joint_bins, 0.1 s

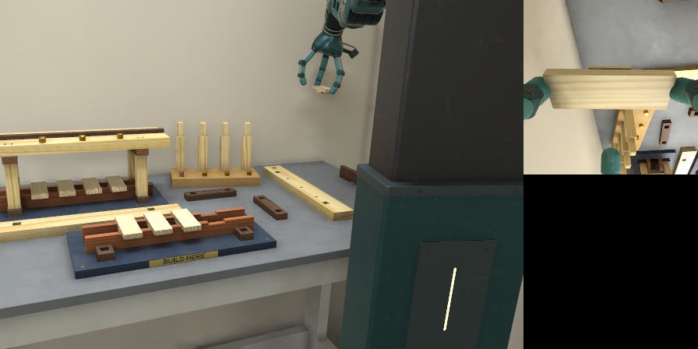R joints 8 59 41 3 -66 -162, 707 -41 265, -4 26 -97, -93 34 13, 92, tips 0 -63 153, 53 30 153, -34 20 152. Torso joints 812. Base. Camera -749 392 425, 94 -18 -28, -18 -98 5

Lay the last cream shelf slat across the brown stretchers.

127 124 137 127 124 129 134 128 128 128 128 128 128 128 128 128 128 128 128 128
